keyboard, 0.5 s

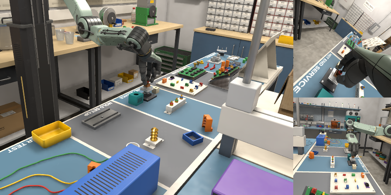R 32 442 1170, 3 100 5, 51 -6 86, 23, tips 19 35 148, 31 76 150, 8 77 150, -13 50 76. Camera 1412, 3 41 91, 100 -6 0

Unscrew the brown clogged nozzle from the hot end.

> w1 e37 x1 ring 0 -1 1
